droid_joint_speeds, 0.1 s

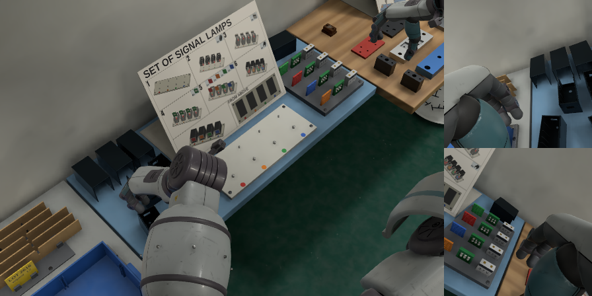R joints 64 99 -47 134 61 -51 51, 539 -429 189, 0 0 -100, 100 -1 0, 85, tips 22 6 153, 30 113 155, 6 110 154. L joints 65 76 -39 131 47 -84 72, 605 379 178, 0 -1 -100, -93 -38 0, 54, tips 21 -21 153, 30 -95 154, 6 -95 154. Torso joints 442. Base. Camera 62 722 1173, 44 -44 -78, -71 -71 0

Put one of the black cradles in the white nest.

[0.00, 0.01, 0.00, 0.01, 0.00, 0.01, 0.00, 0.45, 0.000, 0.030, 0.000, 0.000, -0.033, 0.000, 0.000, -0.037, 0.000, 0.26, -0.51, -0.19, -0.22, -0.33, -0.68, 0.45, 0.53, 0.000, 0.000, 0.000, 0.000, 0.000, 0.000, 0.000, 0.000, 0.000, -0.001, 0.000, 0.000, 0.00]
